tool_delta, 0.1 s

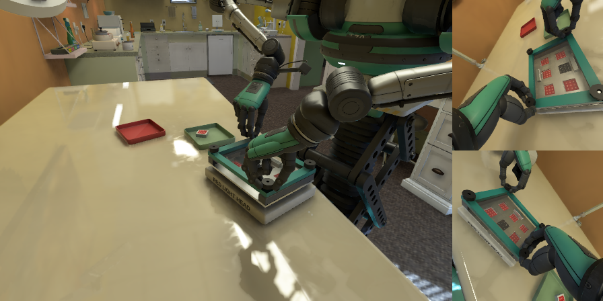R 76 283 634, 0 100 1, -63 1 -78, 16, tips 18 31 123, 24 64 125, 6 61 124, -10 43 56, -22 42 51. L 83 285 398, 1 100 0, 85 -1 -53, 15, tips 18 -32 124, 23 -65 125, 6 -60 123, -10 -43 56, -22 -41 51. Base. Camera 380, 0 47 88, 100 -1 0

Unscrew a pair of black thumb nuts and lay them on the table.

R501501497499501493485t498522492i498487496m500492498r500500500l500500500 L500499496501500494485t500479492i498515495m500505498r500501500l500500500 B500500500
